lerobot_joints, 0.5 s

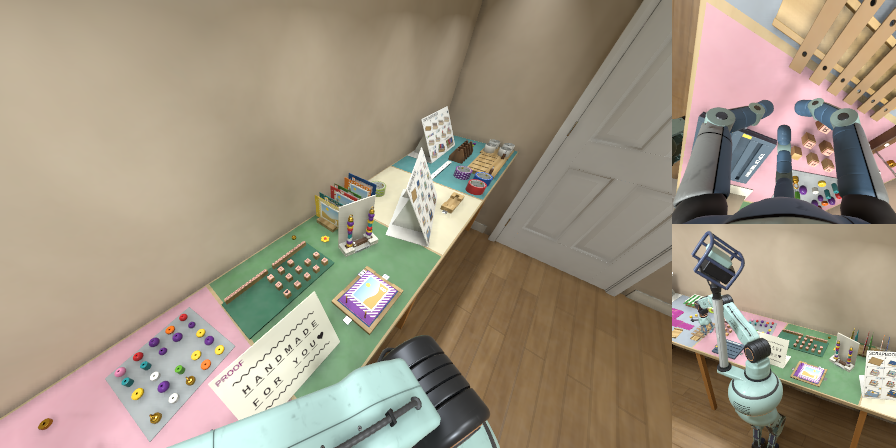R joints -67 59 60 -6 58 70, 239 614 80, 0 1 -100, 100 2 0, 29, tips 0 -22 146, 19 12 146, -19 12 146. Torso joints 302. Base. Camera 27 150 741, 51 -54 -67, -73 -69 0
{"j1.pos": -67.5, "j2.pos": 58.9, "j3.pos": 60.0, "j4.pos": -6.3, "j5.pos": 58.2, "j6.pos": 69.7, "grip.pos": 20, "thumb_x.pos": 0.0, "thumb_y.pos": -22.4, "thumb_z.pos": 146.3, "index_x.pos": 19.3, "index_y.pos": 11.6, "index_z.pos": 146.5, "middle_x.pos": -19.4, "middle_y.pos": 11.5, "middle_z.pos": 146.2, "t1.pos": 301.9, "forward.pos": 0.0, "left.pos": 0.0, "turn_left.pos": 0.0}

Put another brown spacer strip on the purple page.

{"j1.pos": -67.4, "j2.pos": 58.9, "j3.pos": 60.0, "j4.pos": -6.3, "j5.pos": 58.2, "j6.pos": 69.6, "grip.pos": 20, "thumb_x.pos": 0.0, "thumb_y.pos": -21.9, "thumb_z.pos": 146.4, "index_x.pos": 18.9, "index_y.pos": 11.2, "index_z.pos": 146.4, "middle_x.pos": -19.4, "middle_y.pos": 11.6, "middle_z.pos": 146.2, "t1.pos": 302.0, "forward.pos": 1.3, "left.pos": 69.4, "turn_left.pos": 0.0}
